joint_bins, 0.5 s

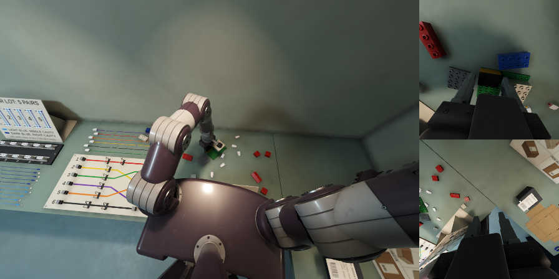R joints 61 -2 12 126 0 43 -31, 192 -426 404, 0 -1 -100, -49 -87 1, 42. L joints -10 61 33 73 0 12 66, 443 119 40, 0 0 -100, 83 -56 0, 58. Torso joints 847. Base. Head 12 60. Camera 7 12 926, 49 10 -87, 21 -98 0

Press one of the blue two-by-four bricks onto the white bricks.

128 128 128 128 128 128 128 115 140 103 134 150 130 126 115 157 128 128 128 128 128 128
